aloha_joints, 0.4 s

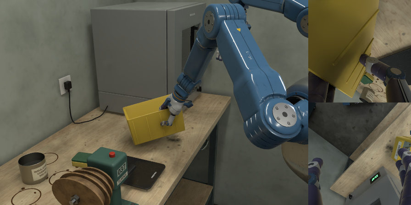R joints 135 -19 34 13 -98 -73, 632 -32 414, -2 0 -100, 2 100 0, 126, tips 0 -75 146, 12 74 147, -12 74 147. L joints 135 -3 98 -61 -19 57, 663 280 154, 44 29 -85, -90 9 -43, 0, tips 0 7 144, 12 -8 143, -12 -9 147. Torso joints 831. Camera -410 681 701, 88 -30 -37, -33 -94 -2
[2.355, -0.044, 1.706, -1.062, -0.328, 0.987, 0.00, 0.000, 0.007, 0.144, 0.012, -0.008, 0.143, -0.012, -0.009, 0.147, 2.349, -0.329, 0.599, 0.227, -1.716, -1.276, 1.00, 0.000, -0.075, 0.146, 0.012, 0.074, 0.147, -0.012, 0.074, 0.147, 0.831]

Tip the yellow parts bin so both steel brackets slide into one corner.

[2.680, 0.345, 2.024, -1.086, -0.264, 0.815, 0.00, 0.000, -0.021, 0.126, 0.012, -0.003, 0.142, -0.012, 0.021, 0.128, 2.354, -0.330, 0.606, 0.228, -1.709, -1.277, 1.00, 0.000, -0.075, 0.146, 0.012, 0.074, 0.147, -0.012, 0.074, 0.147, 0.831]
